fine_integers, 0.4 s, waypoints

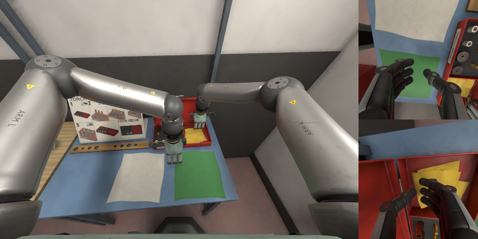R 687 -123 63, 17 1 -99, -98 -8 -17, 6, tips 0 -13 145, 23 11 147, 0 11 147, -23 11 147. L 421 24 133, 0 0 -100, 100 9 0, 20, tips 0 20 145, 23 -18 146, 0 -18 146, -23 -18 147. Base. Head 0 45. Camera 138 0 672, 70 0 -71, 0 -100 0
68726,-12291,6251,-22177,20388,-1775,639,0,-1263,14491,2303,1101,14655,0,1146,14658,-2303,1102,14655,42060,2403,13251,-21160,-23160,13,2043,0,1995,14518,2303,-1782,14647,0,-1818,14640,-2303,-1756,14661,0,0,0,2,7854

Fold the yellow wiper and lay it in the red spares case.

68666,-12221,2467,-22405,20576,-1516,617,0,-1307,14507,2303,1104,14636,0,1133,14640,-2303,1098,14640,42065,2401,13247,-21161,-23163,19,2090,0,2024,14454,2303,-1824,14633,0,-1864,14643,-2303,-1815,14645,-8,1,0,2,7852
